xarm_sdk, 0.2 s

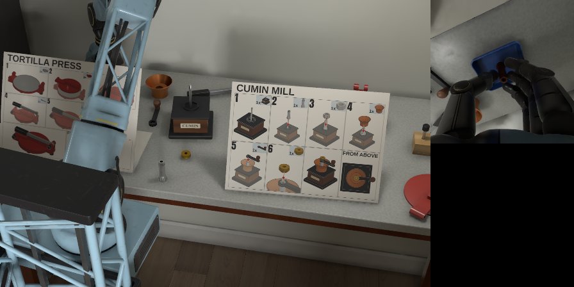R 728 300 64, 4 11 -99, 32 94 11, 17, tips 0 -20 176, 30 13 177, 0 20 179, -30 12 177. Camera -782 -582 1237, 73 25 -63, 32 -95 0
arm.set_servo_cartesian([727.6, 300.3, 64.1, 173.4, 0.0, 161.5])
arm.set_gripper_position(94)
arm.move_thumb(0.0, -20.1, 175.7)
arm.move_index(30.3, 12.7, 176.8)
arm.move_middle(0.0, 20.1, 179.5)
arm.move_ring(-30.3, 12.2, 177.3)

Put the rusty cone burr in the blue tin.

arm.set_servo_cartesian([727.8, 300.5, 90.8, 173.4, 0.0, 161.5])
arm.set_gripper_position(116)
arm.move_thumb(0.0, -23.1, 175.7)
arm.move_index(30.3, 16.8, 176.8)
arm.move_middle(0.0, 23.1, 178.5)
arm.move_ring(-30.3, 16.2, 177.3)
